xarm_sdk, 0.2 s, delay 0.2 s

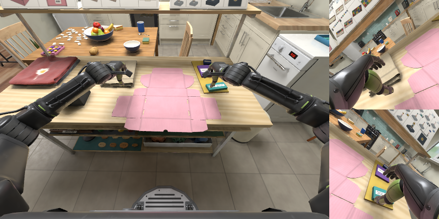R 649 -245 905, 39 0 -92, 92 -1 39, 72, tips 15 3 125, 21 91 126, 4 90 125, -12 92 122, -28 93 108. L 662 221 903, 39 -1 -92, -92 2 -39, 72, tips 15 -4 125, 21 -91 126, 4 -91 125, -12 -91 122, -28 -93 108. Base. Head 0 50. Camera 101 0 1303, 64 0 -77, 0 -100 0
right.set_servo_cartesian([648.5, -244.9, 905.0, 157.0, -0.1, 89.1])
right.set_gripper_position(639)
right.move_thumb(15.0, 3.4, 124.8)
right.move_index(21.0, 90.7, 125.6)
right.move_middle(4.1, 90.4, 125.3)
right.move_ring(-12.4, 91.6, 121.6)
right.move_little(-28.0, 92.7, 107.6)
left.set_servo_cartesian([661.7, 220.6, 902.8, -157.0, -0.1, -91.3])
left.set_gripper_position(642)
left.move_thumb(15.1, -3.5, 124.8)
left.move_index(21.0, -91.1, 125.6)
left.move_middle(4.1, -90.9, 125.3)
left.move_ring(-12.4, -91.4, 121.6)
left.move_little(-27.6, -93.0, 107.9)
base.move(0.0, 0.0, 0.0)
head.move(0.0, 50.0)

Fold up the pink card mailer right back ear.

right.set_servo_cartesian([668.2, -249.0, 844.4, 154.6, -0.2, 89.1])
right.set_gripper_position(643)
right.move_thumb(15.1, 2.5, 125.0)
right.move_index(21.0, 90.9, 125.6)
right.move_middle(4.0, 90.3, 125.3)
right.move_ring(-12.5, 91.4, 121.7)
right.move_little(-28.0, 93.0, 107.9)
left.set_servo_cartesian([680.7, 215.9, 843.6, -154.8, -0.1, -91.4])
left.set_gripper_position(643)
left.move_thumb(15.3, -3.3, 124.8)
left.move_middle(4.1, -90.8, 125.3)
left.move_ring(-12.5, -91.7, 121.6)
left.move_little(-27.9, -93.0, 107.6)
base.move(-0.1, 0.2, 0.0)
